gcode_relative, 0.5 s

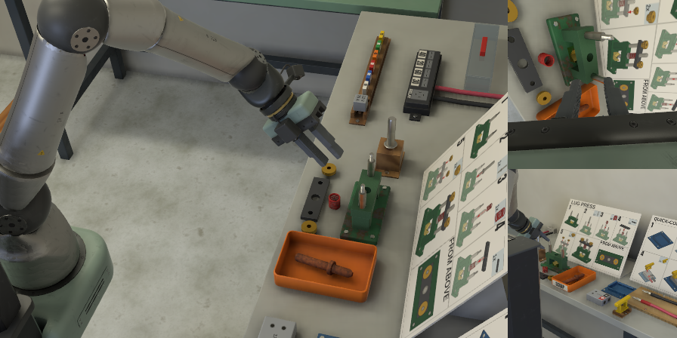R 323 -482 148, -10 -69 -71, -4 -71 70, 30. Base. Camera -672 -725 1132, 66 26 -70, 29 -95 -8

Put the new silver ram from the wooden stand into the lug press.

G91 G1 X80.9 Y-16.8 Z2.4 A9.7 B30.5 C37.3 S33.0
